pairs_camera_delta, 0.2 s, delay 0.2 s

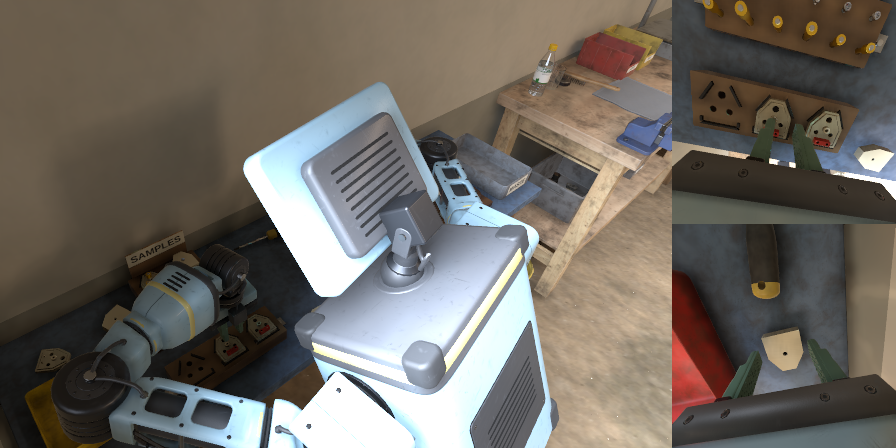R -57 -51 1417, -7 73 68, -66 -54 51, 64. L -228 233 1038, -8 73 68, 74 -41 53, 26. Base. Camera 973, 7 -73 -68

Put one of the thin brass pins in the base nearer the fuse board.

R: position x=+0 y=+0 z=+1 | L: position x=-12 y=-71 z=+71 rotation rx=-0.3 ry=+0.3 rz=-0.3 grip=-4
